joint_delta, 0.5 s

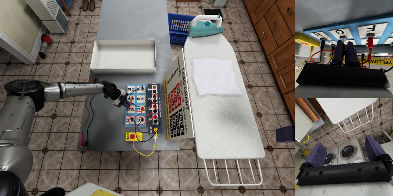R joints -13 116 11 131 108 -71 43, 355 -376 477, 0 0 -100, 0 -100 0, 94. L joints 51 47 -96 85 104 -41 -82, 426 216 63, -11 -54 -83, 98 -21 1, 11. Torso joints 627. Head 17 69. Camera 213 16 850, 35 11 -93, 30 -96 0

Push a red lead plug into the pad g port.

L501484494511475510538489 E501500
